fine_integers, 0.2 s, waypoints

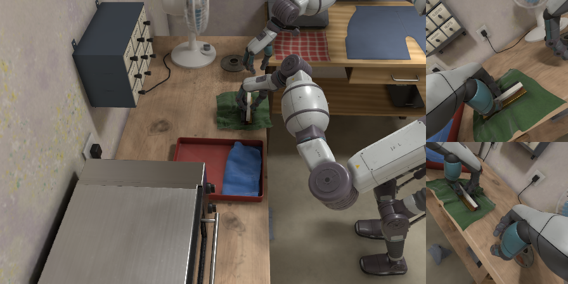R 669 -337 876, 0 -1 -100, 91 42 -1, 24, tips 21 36 153, 30 80 155, 6 81 154. L 700 -119 862, 20 -1 -98, -98 6 -20, 8, tips 21 -43 153, 30 -72 154, 6 -71 155. Base. Camera 700 984 1855, 9 -67 -74, -100 -9 -4
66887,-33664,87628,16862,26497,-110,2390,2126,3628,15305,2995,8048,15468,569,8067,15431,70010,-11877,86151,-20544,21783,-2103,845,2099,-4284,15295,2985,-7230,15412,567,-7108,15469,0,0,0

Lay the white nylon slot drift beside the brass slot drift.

66887,-33664,87631,16969,26475,-76,2510,2132,3576,15387,2992,8055,15466,566,8075,15427,70012,-11872,86153,-20593,21782,-2042,960,2099,-4184,15295,2989,-7364,15433,563,-7221,15479,21,-4,0
